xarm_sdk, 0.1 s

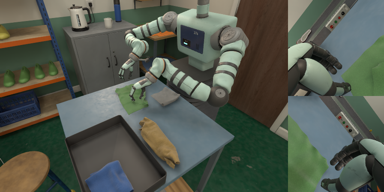R 510 -107 74, 15 0 -99, 99 7 15, 28, tips 13 19 104, 18 60 105, 3 60 105. L 547 90 67, 18 -2 -98, -98 8 -18, 28, tips 13 -19 104, 18 -60 106, 3 -60 105. Base. Camera 858 672 576, -41 -68 -60, -85 52 -1
right.set_servo_cartesian([509.9, -107.0, 73.7, 171.7, 0.4, 94.1])
right.set_gripper_position(295)
right.move_thumb(12.5, 19.1, 104.3)
right.move_index(17.6, 59.6, 105.2)
right.move_middle(3.0, 59.7, 105.5)
left.set_servo_cartesian([546.9, 90.2, 66.7, -169.8, -0.4, -94.9])
left.set_gripper_position(297)
left.move_thumb(12.7, -19.1, 104.5)
left.move_index(17.8, -59.8, 105.6)
left.move_middle(3.3, -59.8, 105.1)
base.move(0.0, 0.0, 0.0)

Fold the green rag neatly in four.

right.set_servo_cartesian([535.2, -107.1, 61.9, 175.2, 0.1, 94.1])
right.set_gripper_position(298)
right.move_thumb(12.5, 19.2, 104.3)
right.move_index(17.5, 59.8, 105.2)
left.set_servo_cartesian([564.1, 92.3, 57.8, -173.9, -0.2, -94.4])
left.move_thumb(12.6, -19.2, 104.5)
left.move_index(17.8, -60.2, 105.2)
left.move_middle(3.4, -60.5, 105.3)
base.move(-0.1, 0.0, 0.0)
